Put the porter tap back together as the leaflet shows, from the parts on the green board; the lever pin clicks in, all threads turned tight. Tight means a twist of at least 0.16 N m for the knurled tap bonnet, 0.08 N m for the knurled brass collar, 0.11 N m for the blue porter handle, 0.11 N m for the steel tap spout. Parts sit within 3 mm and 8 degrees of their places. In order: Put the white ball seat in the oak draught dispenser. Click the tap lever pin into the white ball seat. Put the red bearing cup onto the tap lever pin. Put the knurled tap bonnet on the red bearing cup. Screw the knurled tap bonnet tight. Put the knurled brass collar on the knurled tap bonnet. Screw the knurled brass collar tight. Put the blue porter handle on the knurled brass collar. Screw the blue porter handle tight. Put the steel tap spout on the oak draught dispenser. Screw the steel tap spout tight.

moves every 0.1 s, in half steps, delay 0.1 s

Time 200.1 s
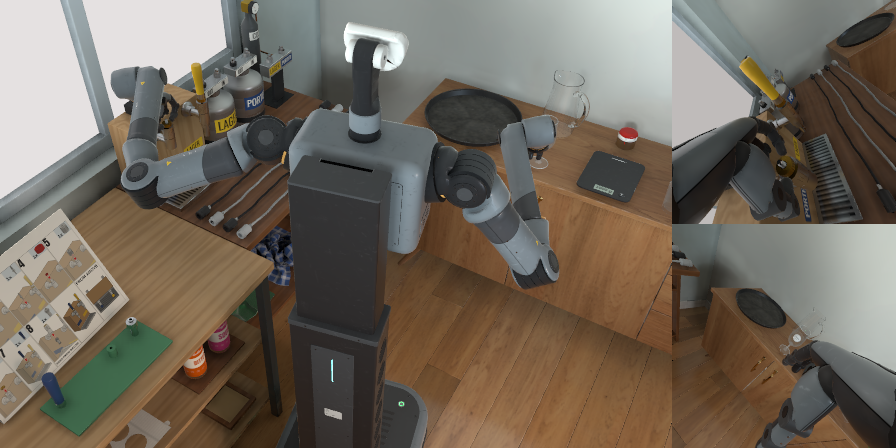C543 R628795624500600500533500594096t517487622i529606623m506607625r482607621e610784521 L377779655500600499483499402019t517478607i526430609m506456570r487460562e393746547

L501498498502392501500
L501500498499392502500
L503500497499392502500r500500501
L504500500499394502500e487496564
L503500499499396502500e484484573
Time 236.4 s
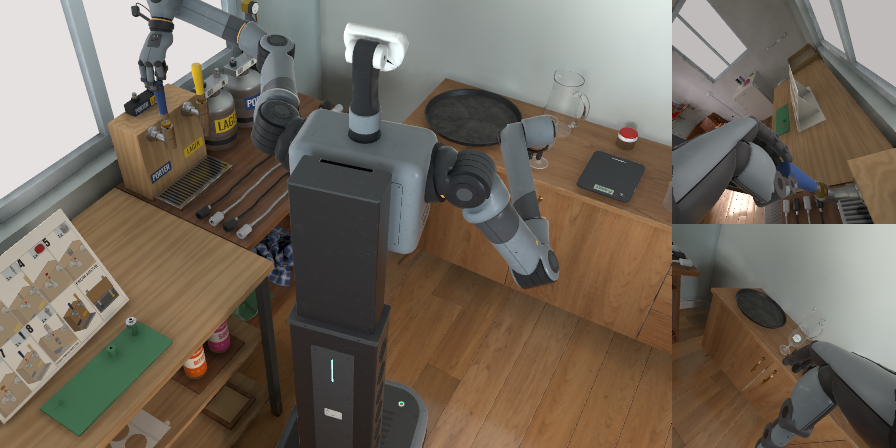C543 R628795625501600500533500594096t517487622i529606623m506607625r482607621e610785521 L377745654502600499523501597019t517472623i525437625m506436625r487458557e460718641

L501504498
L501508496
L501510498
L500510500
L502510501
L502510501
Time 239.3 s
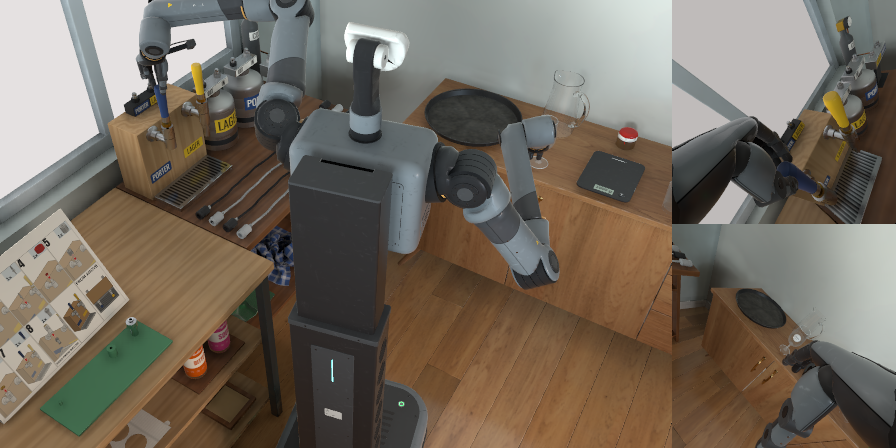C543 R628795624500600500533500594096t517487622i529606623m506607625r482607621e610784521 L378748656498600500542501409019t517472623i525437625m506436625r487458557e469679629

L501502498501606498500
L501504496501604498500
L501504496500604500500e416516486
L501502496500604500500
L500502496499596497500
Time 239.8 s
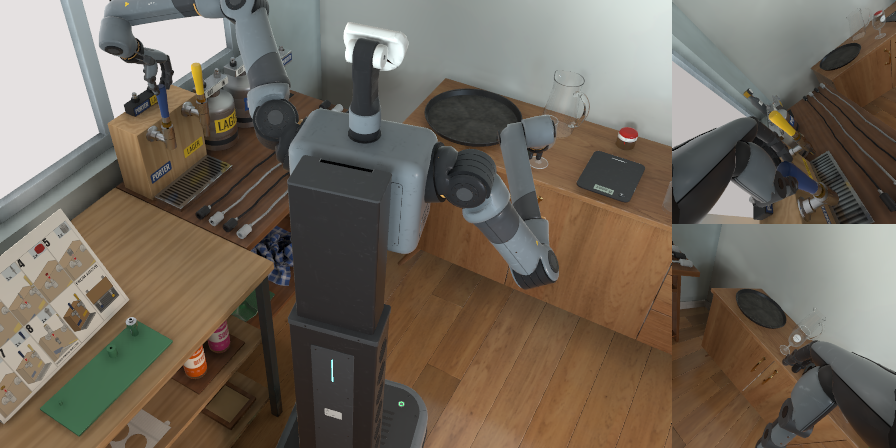C543 R628795625500600500533500594096t517487622i529606623m506607625r482607621e610784521 L379748655498600502447501415019t517472623i525437625m506436625r487458557e444677623

L498502495499580497500
L497502497498552499500t501481495
L499502497498522499500
hold
hold
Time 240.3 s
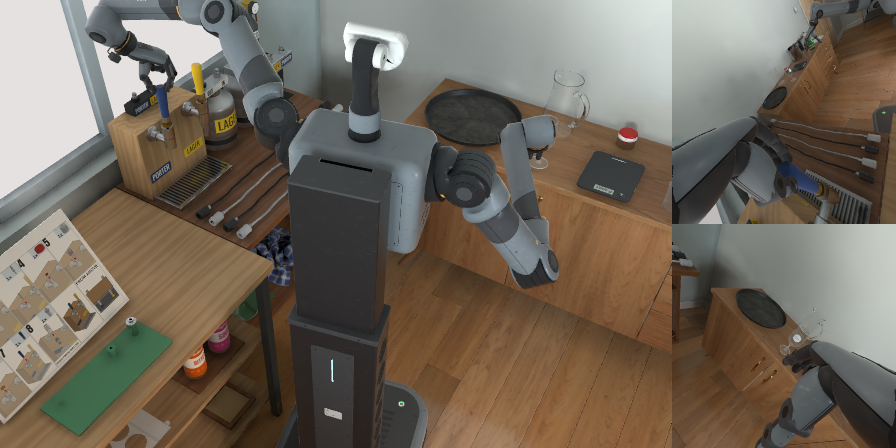C543 R628795625500600500533500594096t517487622i529606623m506607625r482607621e610784521 L379748655500600503408501461019t517472624i525437625m506436625r487458557e434684624

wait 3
Lt501486496i500507497m500507497
L500500500t500496499i500502499m500502499
Lt500501500i500499500m500499500
L500500500500496500500t500501500i500499500m500499500
L500500500500474500500t500502500i500498500m500498500e509482493
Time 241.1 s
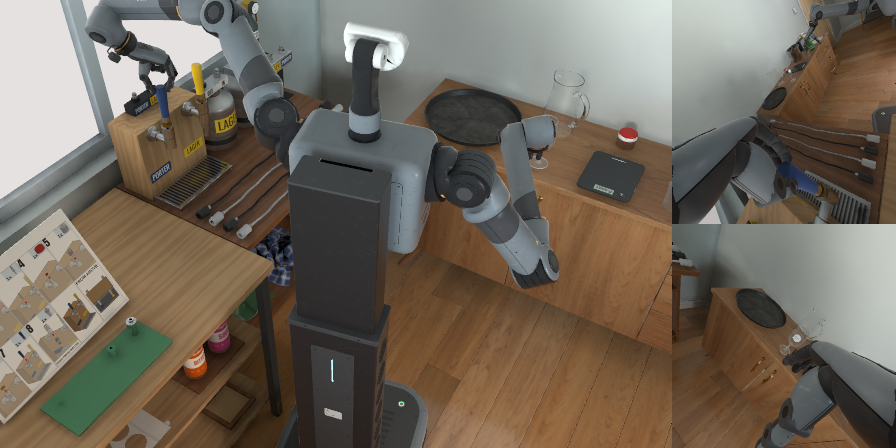C543 R628795625501600500533500594096t517487622i529606623m506607625r482607621e610784521 L379748655500600502408501460022t517474624i525436625m506435625r487458557e434684624

L500500500500446500500t500502500i500498500m500498500
L500498500500424500500t500506500i501493500m500493500r500501502
L499498502498410499500i501493500r500501505e555468501
L499498504498404499500t500503500r500502506
L497500501499402502500r500501506
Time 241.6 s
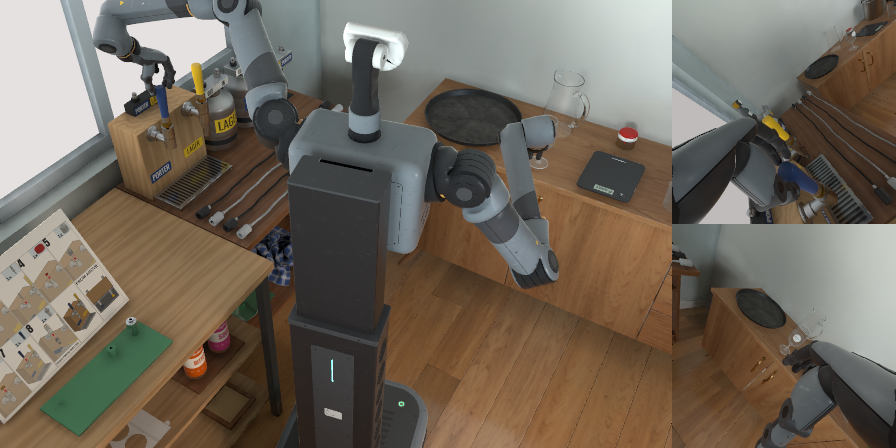C543 R628795625501600500533500594096t517487622i529606623m506607625r482607621e610784521 L378748655500600501450501413035t517480624i526429625m506428625r487459560e442677623

L497500501499402502500t500499500r500500505e586492515
L500500500500402500500m500500499r500500503
L498498499500402500500
L498500499498404499500r500500501e595540526
L500502500498404499500
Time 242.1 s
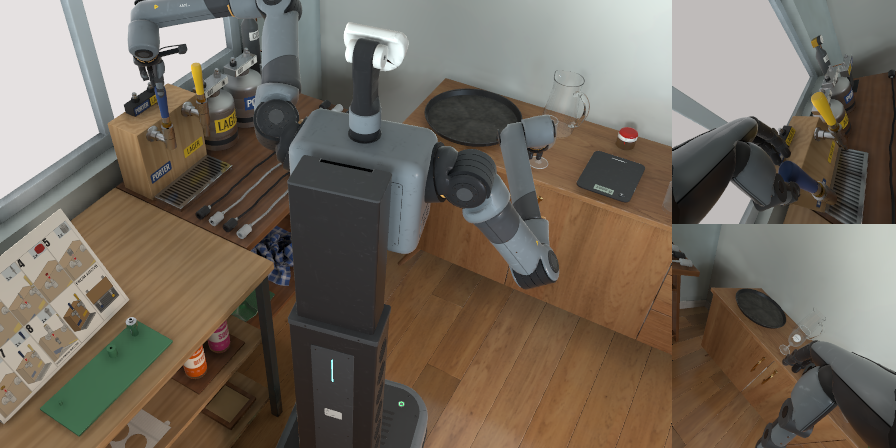C543 R628795625501600500533500594096t517487622i529606623m506607625r482607621e610784521 L378748655500600500541501409035t517479624i526427625m506427624r487460566e465678628

L500502500498402499500
L499502502498404499500e575598528
L499502502497406501500
L499502502497406501500
L499504502498404499500
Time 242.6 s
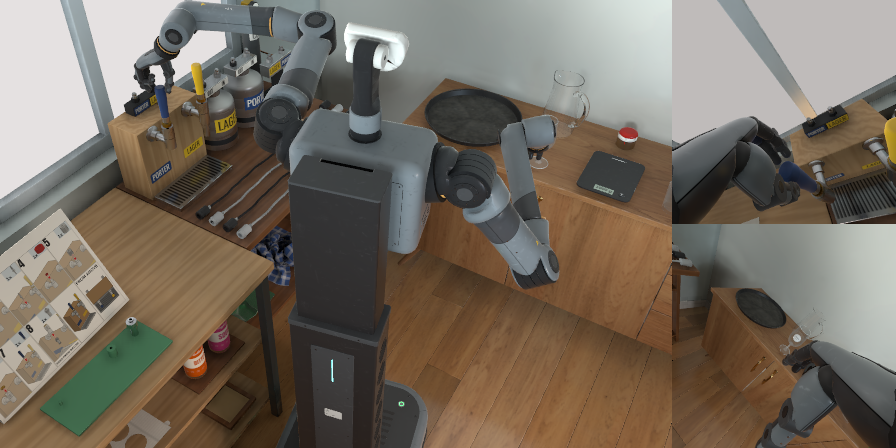C543 R628795625500600500533500594096t517487622i529606623m506607625r482607621e610785521 L378748655500600501597500477035t517479624i526427625m506427624r487460567e486700635

L497504501498402499500e483584517
L498502499498400499500
L499502497498400499500e447540517
L498502499496402499500
L498500499496414499500
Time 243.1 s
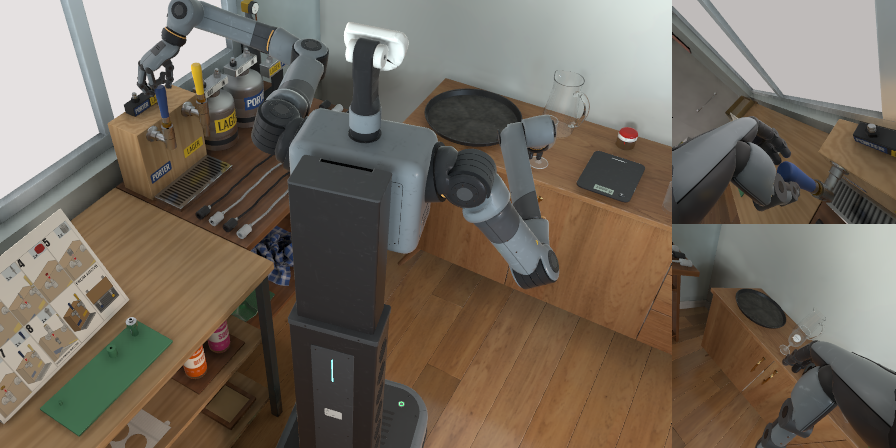C543 R628795625500600500533500594096t517487622i529606623m506607625r482607621e610784521 L378748655500600501576499564035t517479624i526427625m506427624r487460567e481721640

Re502500501 L499500497498432499500e440494508
L499500497498460499500
hold
L503498499501498498500
hold
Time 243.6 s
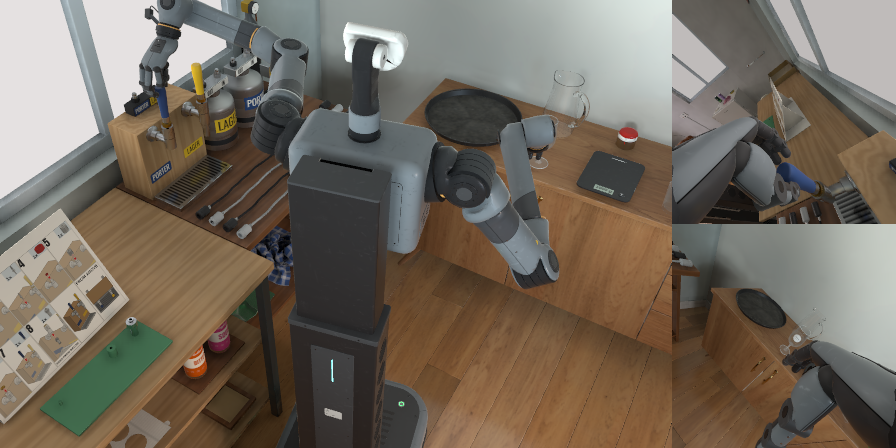C543 R627795625500600500533500594096t517487622i529606623m506607625r482607621e610784521 L377748655499600500543501590035t517479624i526427625m506427624r487460567e468721642

Lt500497500i500502500m500502500
Lt500495500i500505500m500504500
Lt500495500m500504500
Lt500495500i500505500m500504500
Lt500496500i500505500m500504500
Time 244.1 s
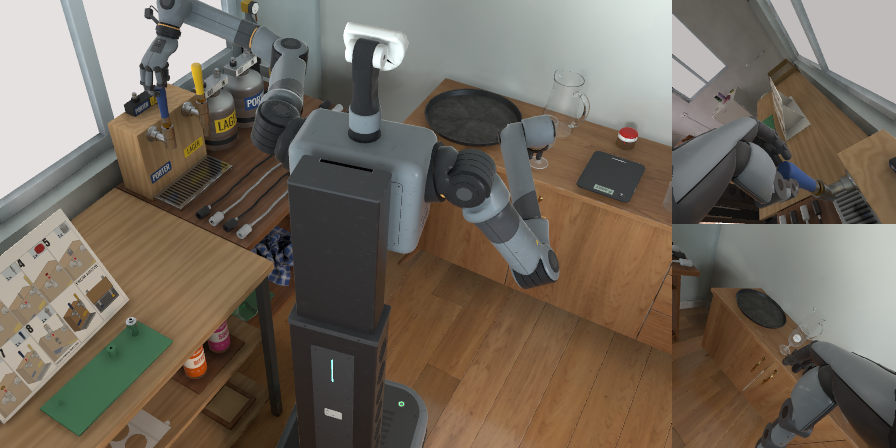C543 R628795625501600500533500594096t517487622i529606623m506607625r482607621e610784521 L377748655500600500543500590026t517474624i525432625m506431624r487460567e468721642

Lt500496500i500505500m500504500
Lt500501500i500501500m500502500
Lt501493498i500502499m500502499r500500499
Lt501485496i500506498m500505498r500500497
Lt502479494i499509497m500508497
L500500500500502500500t502481494r500500497
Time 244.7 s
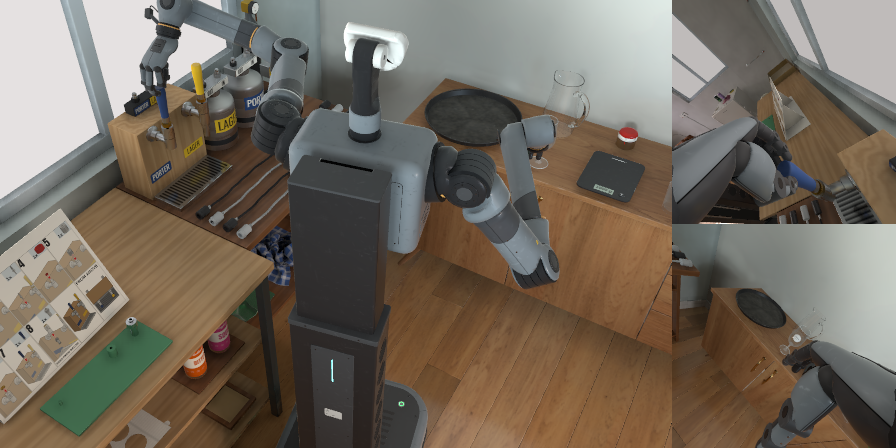C543 R628795625501600500533500594096t517487622i529606623m506607625r482607621e610784521 L378748655500600500543500590020t517471623i525435624m506434624r487460565e468721642

L500502500500524500500i499510497m500509497r500500497
L500504500500552500500r500500497
L502504501500576500500r500500497e567500493
L502506501500590500500
L500506500500598500500r500499497e563476485
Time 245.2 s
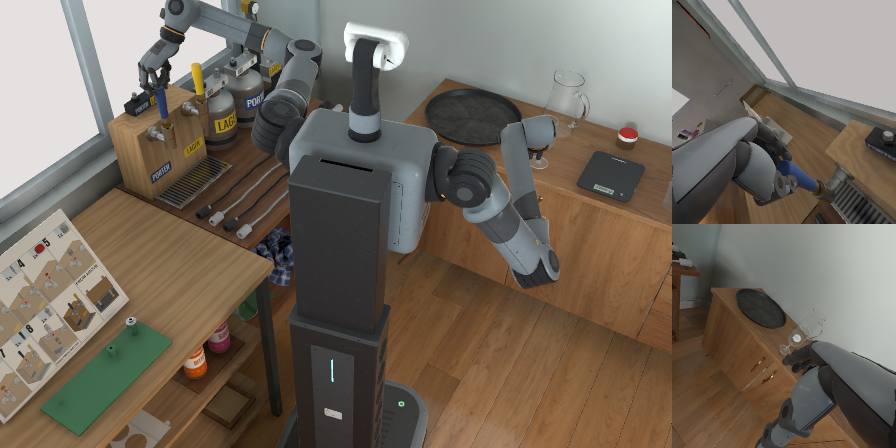C543 R628795625500600500533500594096t517487622i529606623m506607625r482607621e610784521 L378748655500600500578500563019t517470623i525435624m506434624r487459560e477721641

L499506502500600500500
L499506502500598500500e534428483
L500506500502598501500r500499498
L500506500503598499500
L500506500500596500500
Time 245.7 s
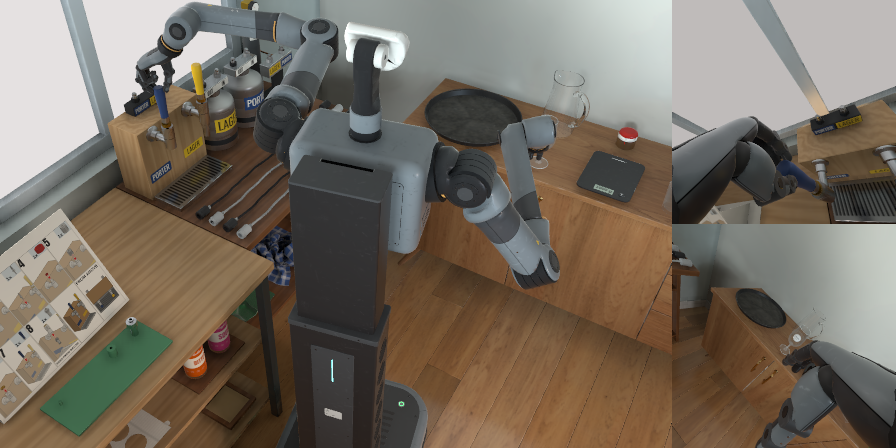C543 R628795625500600500533500594096t517487622i529606623m506607625r482607621e610784521 L378748655500600500597500475019t517470623i525435624m506434624r487458557e488705636

L498506499500596500500
L499506502501598498500e414398466
L499506502501600498500
L499506502501600498500
L500506500501598498500e398466471
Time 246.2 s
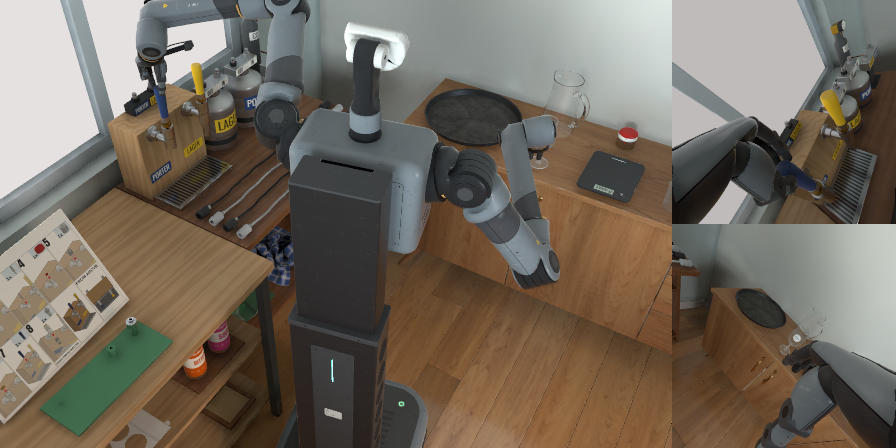C543 R628795624500600500533500594096t517487622i529606623m506607625r482607621e610784521 L378749655499600499539499408019t517470623i525435624m506434624r486458556e470679629

L500506500501598498500
L498506499501600498500
L498506499501600498500
L498506499499598497500e419522487
L498506499499598497500
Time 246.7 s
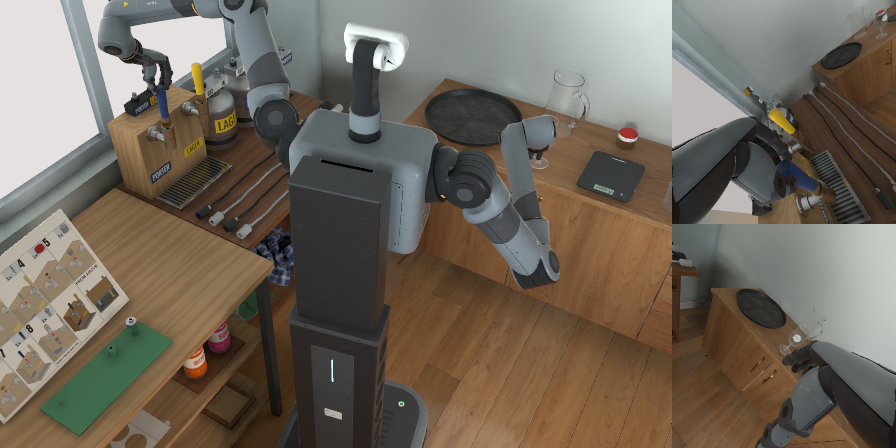C543 R628795624500600500533500594096t517487622i529606623m506607625r482607621e610784521 L378749655499600500449499414019t517470623i525435624m506434624r486458556e445676623

L498506499499588497500
L498506499499572497500
L498506499499542497500
L498506499500516500500
L500504500
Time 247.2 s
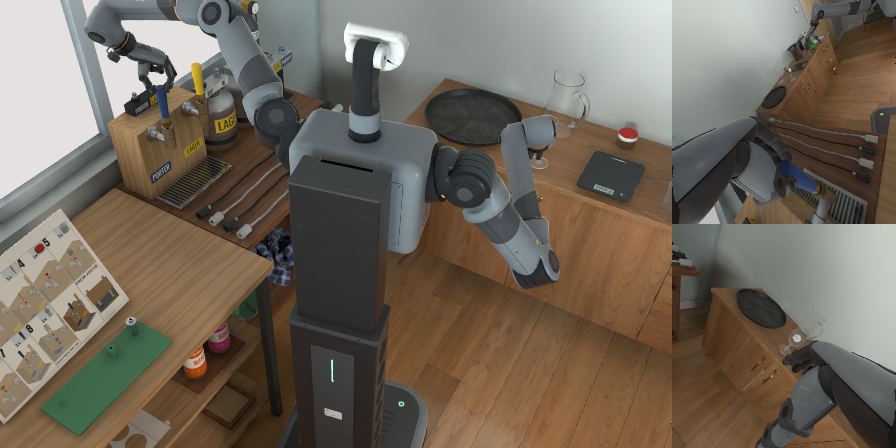C543 R628795625500600500533500594096t517487622i529606623m506607625r482607621e610784521 L378749654500600501408500461019t517470623i525435624m506434624r486458556e433684623

hold
Lt501485496i499508498m500508497
Lt500494499i500504499m500504499
L499500502t500501500i500499500m500499500
Lt500501500
L500502500498498499500t500501500i500498500m500498500
L500500500498478499500t500501500i500498500m500498500
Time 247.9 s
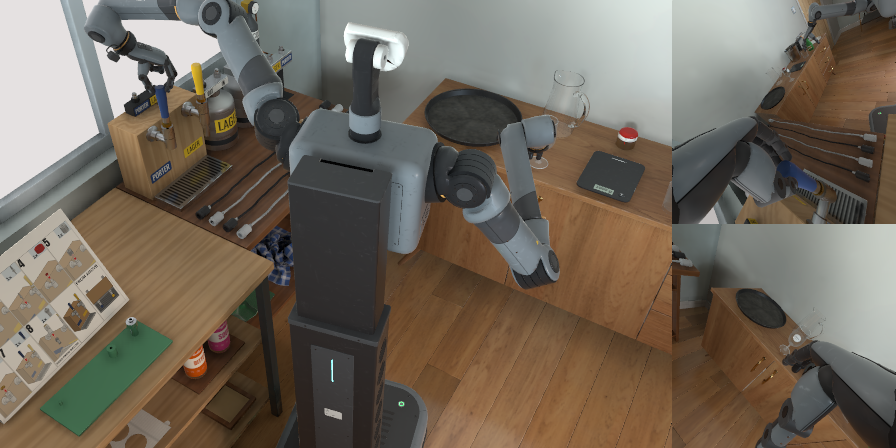C543 R628795625500600500533500594096t517487622i529606623m506607625r482607621e610784521 L378749655500600500408500461023t517473623i525434624m506433624r486458556e433684623

L500500500500450500500t500504500i500495500m500495500r500500501e517474494
L500500500500426500500t500506500i500495500r500501505
L503498499500412500500r500501505
L502496501500404500500r500501505e565466503
L501498503500402500500r500501505
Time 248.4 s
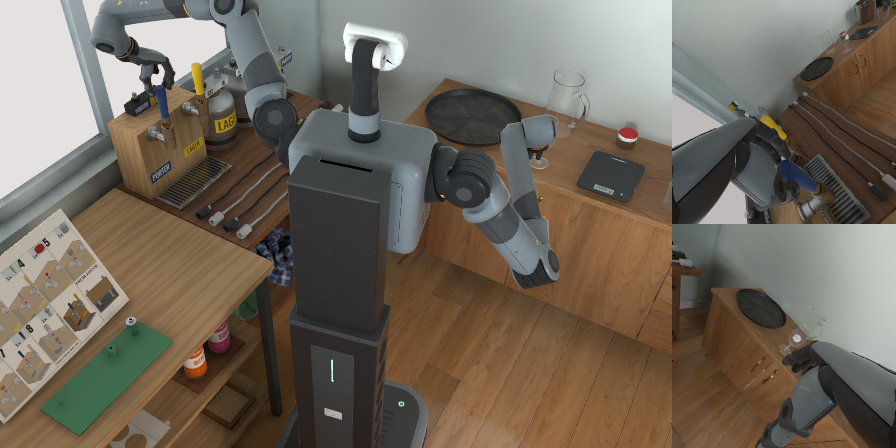C543 R627795625501600500533500594096t517487622i529606623m506607625r482607621e610784521 L378749655500600500447500415034t517478623i526428625m506428624r487459561e440678622

L500500500499402502500r500501505
L500500500499402502500e591500519
L499500502500404500500
L499500502500404500500e597534525
L499500502497402501500
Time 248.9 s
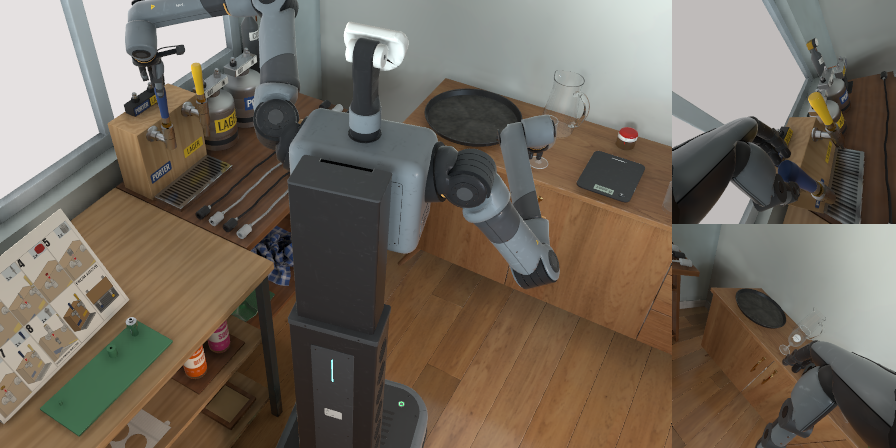C543 R628795625501600500533500594096t517487622i529606623m506607625r482607621e610784521 L378749655501600500537500407035t516479623i526428625m506427624r487460566e463676627

L501500503497402501500e595578531
L501502503497404501500
L499502502497406501500
L497502501497406501500
L499504502498404499500e511606521
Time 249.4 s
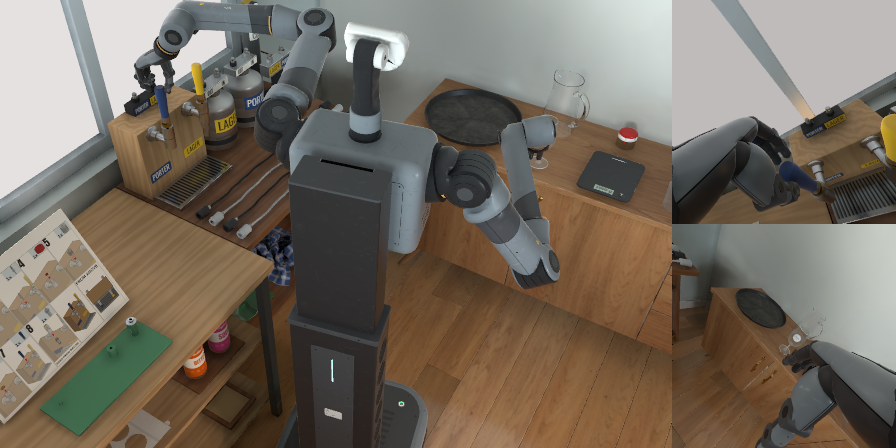C543 R628795625500600500533500594096t517487622i529606623m506607625r482607621e610784521 L378748655500600501596500474035t516479623i526428625m506427624r487460566e486698635

L499504502498402499500
L497502501498402499500
L498502499498400499500e447546517
L498502499498402499500
L498500499498412499500e433506514
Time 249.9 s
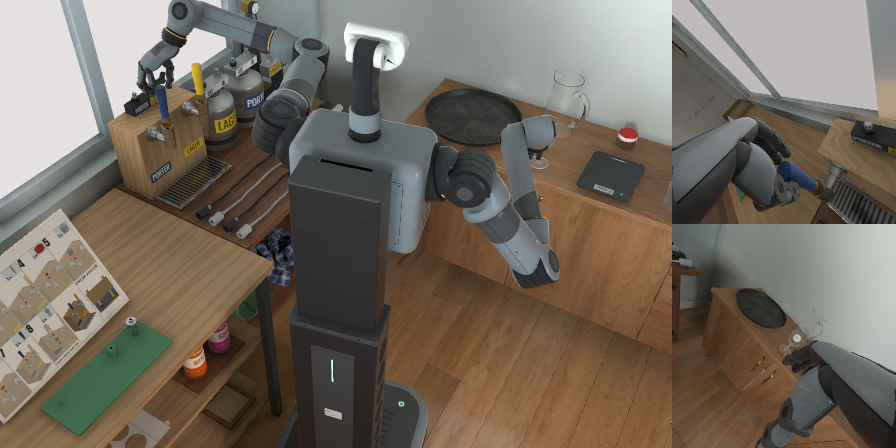C543 R628795625500600500533500594096t517487622i529606623m506607625r482607621e610784521 L378749655500600501579500562035t516479623i526428625m506427624r487460566e481720640

L499500497498426499500
L499498497498452499500
hold
hold
L503500499501500498500
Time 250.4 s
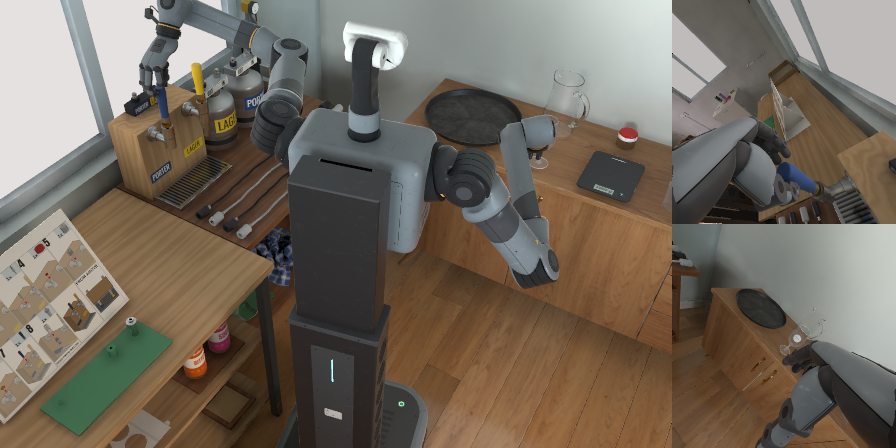C543 R627795625501600500533500594096t517487622i529606623m506607625r482607621e610784521 L377748655499600500543501590035t516479623i526428625m506427624r487460566e468721642

hold
Lt500496500i500503500m500504500
Lt500495500i500504500m500505500
Li500504500m500505500
Lt500496500i500504500m500505500
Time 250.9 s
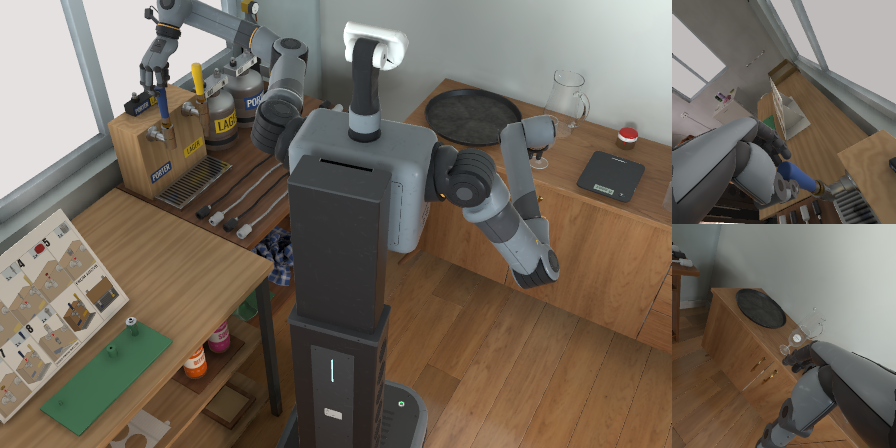C543 R627795625501600500533500594096t517487622i529606623m506607625r482607621e610784521 L377749655500600500543500590028t517475623i526431625m506431624r487460566e468721642

Lt500496500i500504500m500505500
Lt500496500i500505500m500505500
Lt500501500i500505500m500499500
Lt500497499i500501500m500502499
Lt501489498i500503499m500505498r500500499
Lt502484496i500505498m500508497r500500497
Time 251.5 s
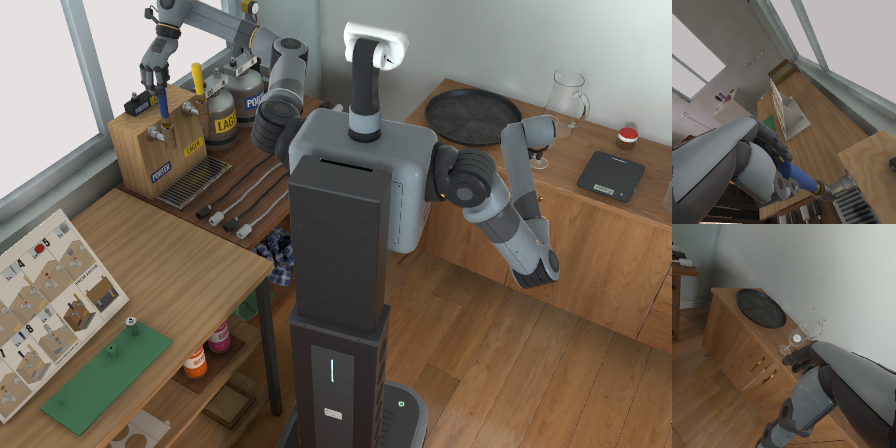C543 R628795625501600500533500594096t517487622i529606623m506607625r482607621e610784521 L377748655500600500543500590022t516474624i525436625m506435625r487460566e468721642

L500500500500508500500
L500502500500532500500t501486496i499507498m500508497r500500497e532500499
L500504500500558500500r500500497
L502504501500580500500t501485496i499508498m500509497r500500497
L502506501500594500500t501483495i499509498m500510497r500500497e571488486
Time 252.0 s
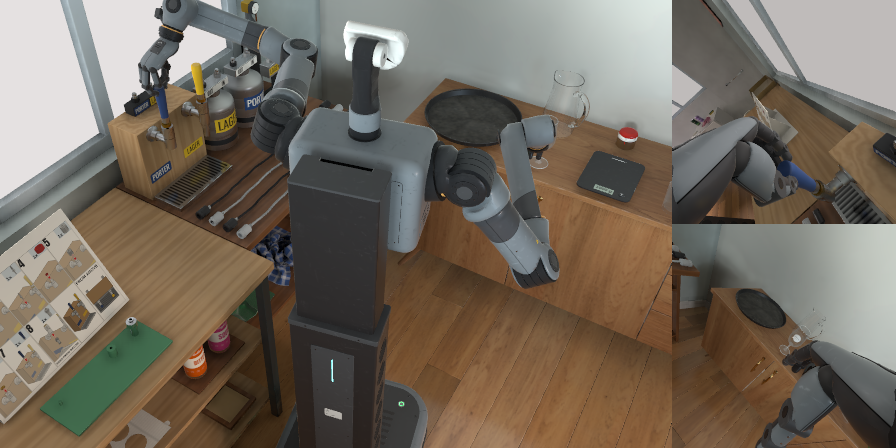C543 R628795625501600500533500594096t517487622i529606623m506607625r482607621e610784521 L377749655500600500569500573020t517472623i525436624m506435624r487460562e474721641

L502506501500600500500t501481494i499509497r500500497
L500506500500600500500i499509497m500510496e549444482
L498506499500600500500r500499498
L500506500500598500500
L500506500500596500500
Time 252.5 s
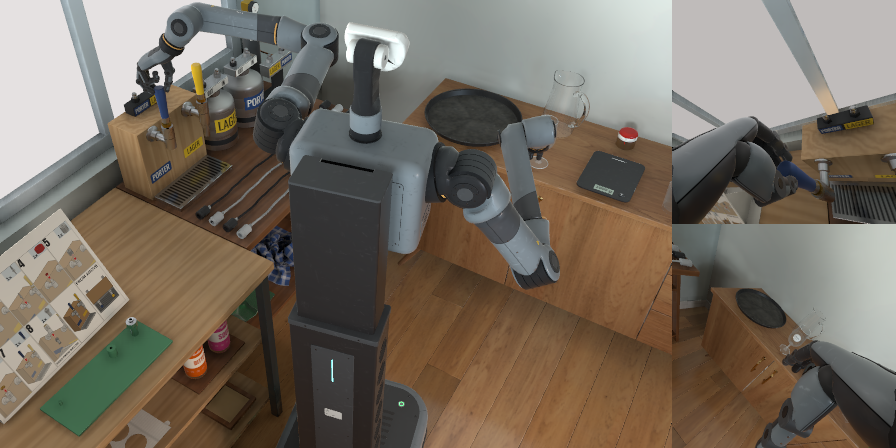C543 R628795624500600500533500594096t517487622i529606623m506607625r482607621e610784521 L378749655500600500598500479019t517471623i525436624m506436625r487459558e487703636

L500506500501596498500r500499499e450376469
L498506499501596498500
L498506499503598499500
L499506502503600499500
L499506502501600498500e397450468
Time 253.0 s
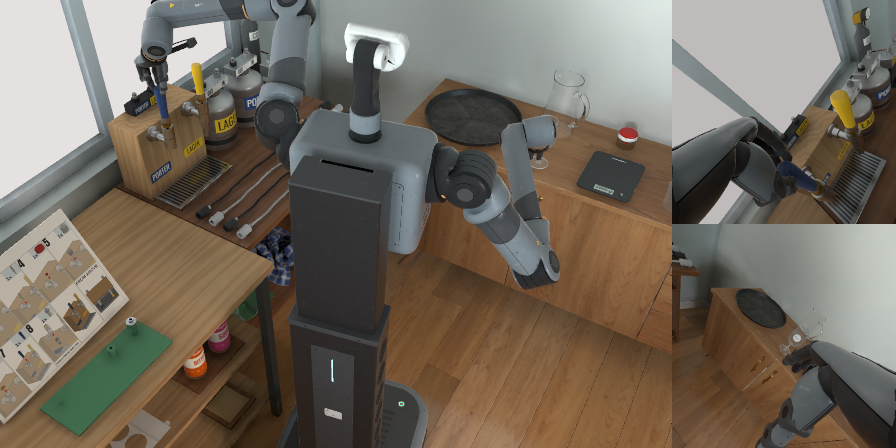C543 R628795624500600500533500594096t517487622i529606623m506607625r482607621e610784521 L378749655500600500551500414019t517471623i525436624m506435625r487458557e473680629

L499506502501600498500
L500506500501600498500
L498506499501600498500e407504481
L498506499501600498500
L498506499501598498500
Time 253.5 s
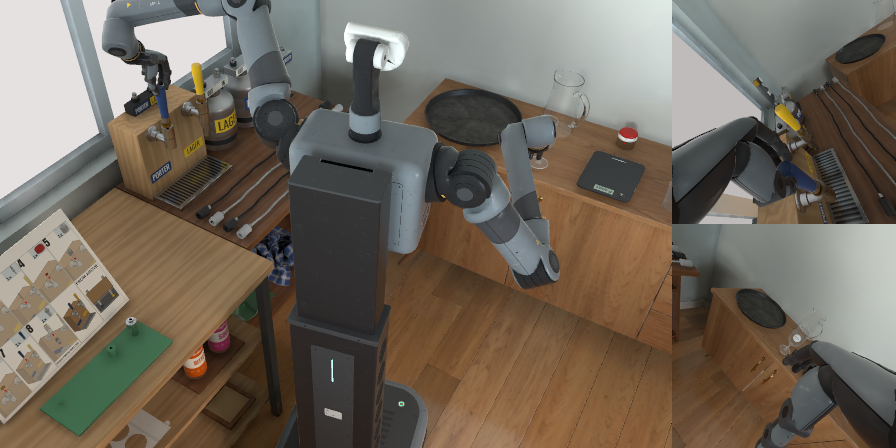C543 R628795624500600500533500594096t517487622i529606623m506607625r482607621e610784521 L378749655499600500460500408019t517471623i525436624m506436624r487458557e447674622

L498506499499594497500
L498506499499584497500e449536498
L498506499501564498500
L498504499500534500500
L498504499498512499500
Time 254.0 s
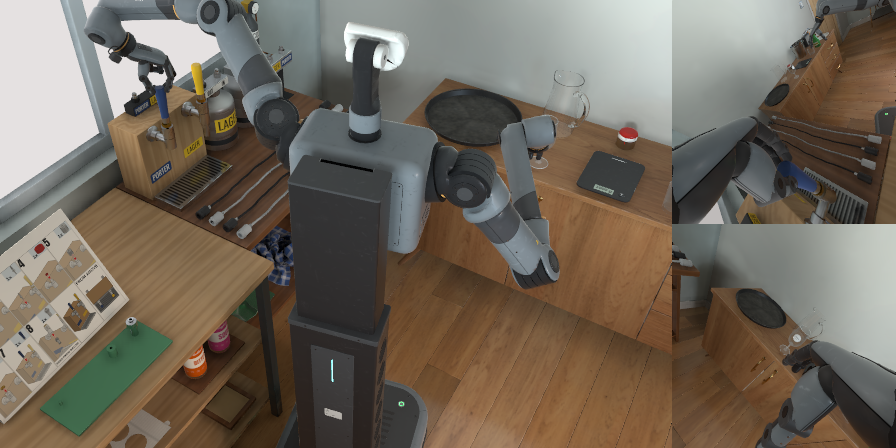C543 R628795625500600500533500594096t517487622i529606623m506607625r482607621e610784521 L378749654500600501409500459019t517471623i525436624m506436624r487458557e433682621

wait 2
L500504500t500486496i500506498m500507497r500499500
L500502500t500496499i500502499m500502499r500499500
Lt500501500i500499500m500499500r500501500
L500502500500494500500t500501500i500499500m500499500r500501500
L500502500500472500500t500502500i500498500m500498500
L500500500500446500500t500502500i500498500m500498500
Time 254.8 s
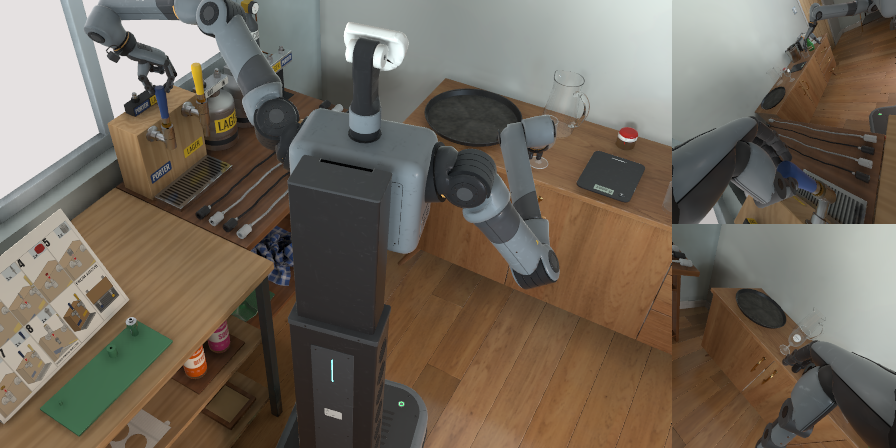C543 R628795625500600500533500594096t517487622i529606623m506607625r482607621e610784521 L378749654500600500409500460023t517474623i525435624m506434625r487458557e432682622

L500500500500424500500t500505500i501494500m500494500r500500502e538466495
L502498501500410500500t500505500r500501505
L502498501500404500500t500503500r500502506e567468503
L502498501500402500500r500501506
L500500500500402500500r500500505e584488514
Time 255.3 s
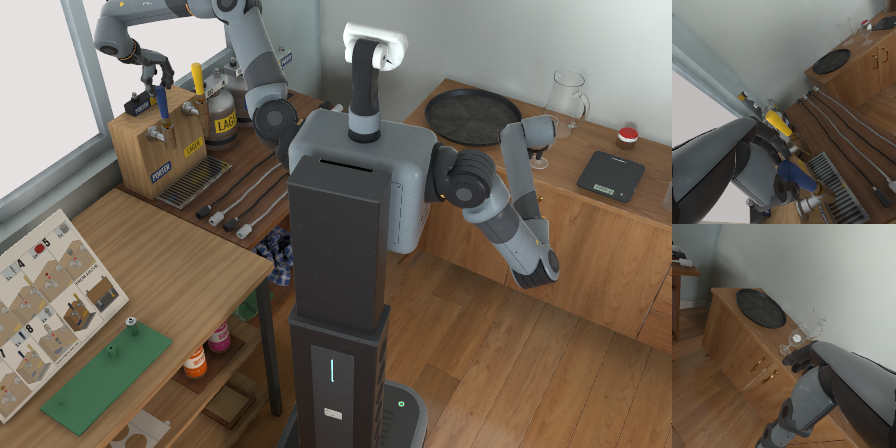C543 R627795625501600500533500594096t517487622i529606623m506607625r482607621e610784521 L378749655500600500459500409034t517479623i526428624m506428625r487459561e444674622

L499500502499402502500
L499500502497404501500r500500502e597518525
L500500500498404499500
L500500500500402500500
L501502503499402502500e594584534
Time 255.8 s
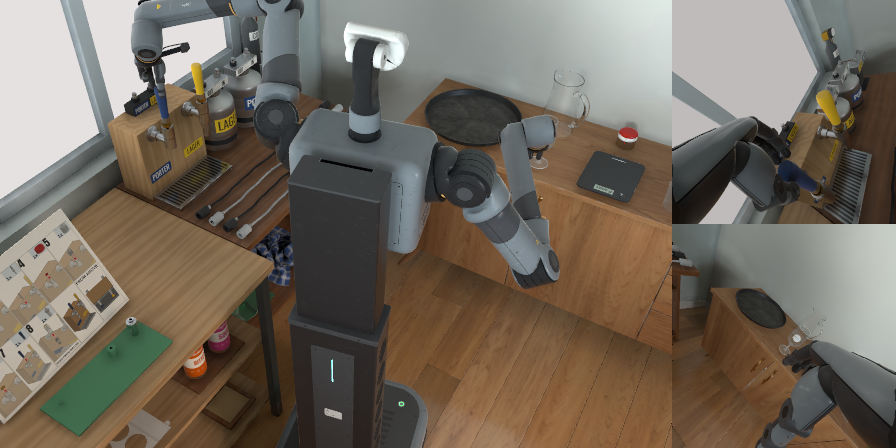C543 R628795625501600500533500594096t517487622i529606623m506607625r482607621e610784521 L378749655501600500549500413035t517479623i526428624m506427625r487460566e469677628

L500504504497406501500
L499504504497408501500
L499504502498404499500
L499502502498402499500
L497502501496402499500e482588519
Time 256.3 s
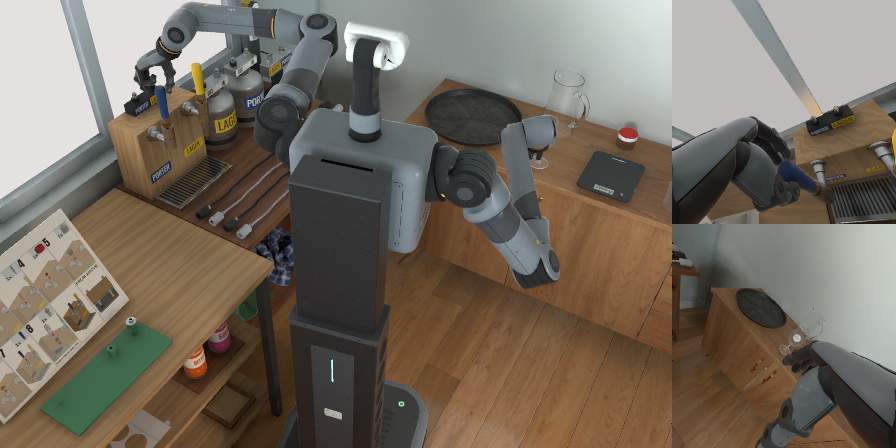C543 R628795625500600500533500594096t517487622i529606623m506607625r482607621e610784521 L378749655500600501599500486035t517479623i526428624m506427625r487460567e488705636

L498502499496402499500
L498502499498400499500e447540517
L498502499498402499500
L498500499498414499500
Re502500501 L499500497498432499500e440496508
